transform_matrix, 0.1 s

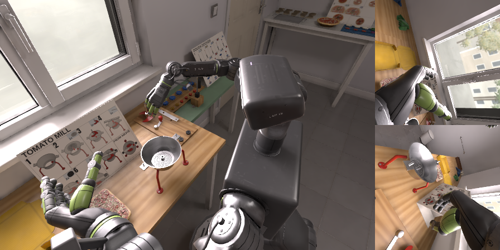R 526 -213 203, 44 3 -90, -5 100 0, 28, tips 15 25 124, 24 68 126, 6 68 125, -10 41 66, -21 39 60. L 365 293 508, 65 -76 10, -73 -58 37, 96, tips 15 12 123, 21 -106 124, 4 -106 125, -13 -107 122, -28 -104 102. Base. Camera 63 401 841, 31 -64 -70, -92 -40 -3
right matrix: -0.896 -0.055 0.441 0.526 -0.048 0.999 0.026 -0.213 -0.442 0.002 -0.897 0.203; gripper: 0.028; thumb: 0.015 0.025 0.124; index: 0.024 0.068 0.126; middle: 0.006 0.068 0.125; ring: -0.010 0.041 0.066; little: -0.021 0.039 0.060
left matrix: 0.225 -0.728 0.648 0.365 0.310 -0.576 -0.756 0.293 0.924 0.371 0.097 0.508; gripper: 0.096; thumb: 0.015 0.012 0.123; index: 0.021 -0.106 0.124; middle: 0.004 -0.106 0.125; ring: -0.013 -0.107 0.122; little: -0.028 -0.104 0.102
base: 0.000 0.000 0.000

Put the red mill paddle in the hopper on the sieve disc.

right matrix: -0.888 -0.046 0.458 0.560 -0.042 0.999 0.018 -0.252 -0.458 -0.003 -0.889 0.197; ring: -0.010 0.040 0.065
left matrix: 0.223 -0.729 0.647 0.365 0.310 -0.576 -0.756 0.292 0.924 0.370 0.097 0.508
